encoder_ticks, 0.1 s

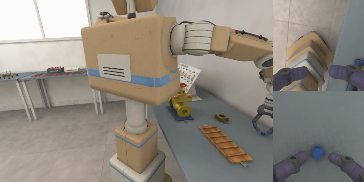R joints 78 47 -127 45 -49 23 6, 398 -554 29, -1 0 -100, -7 100 0, 29, tips 0 -23 146, 0 22 146. L joints 132 35 -117 123 -71 28 -38, 327 249 317, 0 0 -100, 84 -54 0, 25, tips 0 21 130, 0 -20 131. Torso joints 637. Base. Camera -495 -431 504, 72 60 -34, 63 -78 -5
2939,2577,602,2566,1490,2312,2122,29,0,-23,146,0,22,146,3554,2450,716,3447,1243,2363,1611,25,0,21,130,0,-20,131,637,0,0,2048

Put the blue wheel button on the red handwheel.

2907,2559,602,2525,1515,2328,2120,29,0,-23,146,0,23,147,3554,2450,717,3448,1243,2363,1612,25,0,22,130,0,-20,130,637,0,0,2048
